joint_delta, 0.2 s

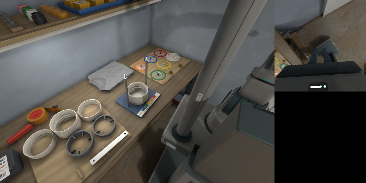R joints 14 16 -2 103 1 61 14, 510 -124 340, -1 1 -100, -51 -86 0, 18. Torso joints 595. Base. Camera -394 159 736, 56 40 -73, 56 -83 -3

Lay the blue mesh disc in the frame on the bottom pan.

R499501500499499500502500 B514501549
